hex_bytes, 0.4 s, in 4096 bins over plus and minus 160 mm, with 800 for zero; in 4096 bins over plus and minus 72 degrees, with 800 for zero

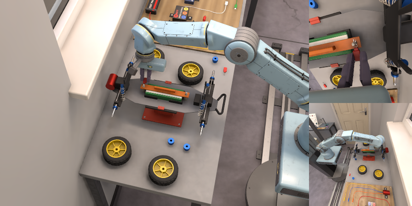R -59 1140 875, -7 96 -28, -97 0 25, 13. Base. Camera 1301, -1 83 55, 100 2 0

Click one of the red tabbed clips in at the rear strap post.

8707F8825800800800FFF8007FD7FF
